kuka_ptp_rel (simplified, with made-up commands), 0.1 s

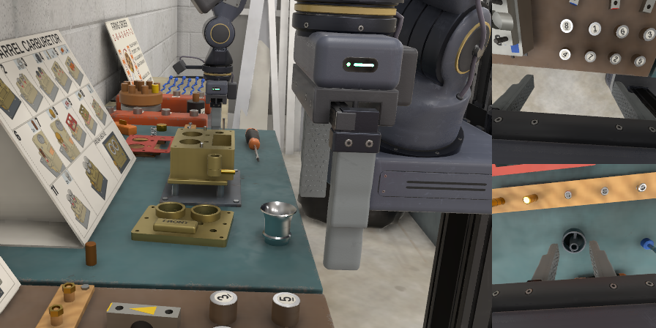R joints 6 36 -17 122 -29 19 8, 355 -304 823, -1 0 -100, -1 -100 0, 42. L joints 39 14 -23 93 -5 57 -59, 261 587 989, 0 0 -100, 0 -100 0, 110. Torso joints 542. Base. Camera 331 936 1128, -4 -95 -30, -100 3 5

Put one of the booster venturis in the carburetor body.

R: PTP_REL {A1 0.30, A2 0.52, A3 -0.04, A4 -0.01, A5 -0.09, A6 -0.79, A7 -0.04}
R: GRIP(28.9)
